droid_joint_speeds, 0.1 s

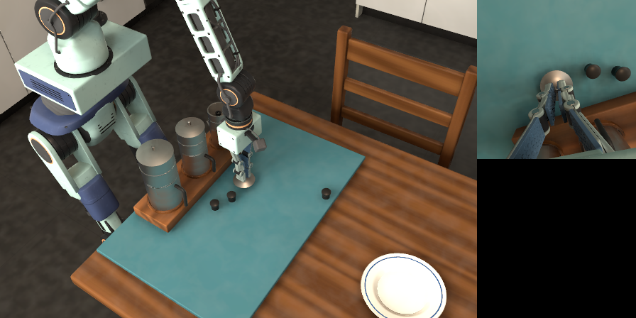R joints -8 47 0 113 1 21 12, 465 59 49, 0 0 -100, -9 -100 0, 6. Torso joints 410. Base. Camera 1032 -655 1090, -43 53 -74, 82 57 -7

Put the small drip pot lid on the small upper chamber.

[-0.01, -0.28, 0.00, 0.11, 0.00, 0.15, 0.00, 1.00, 0.001, 0.000, 0.000, 0.00]
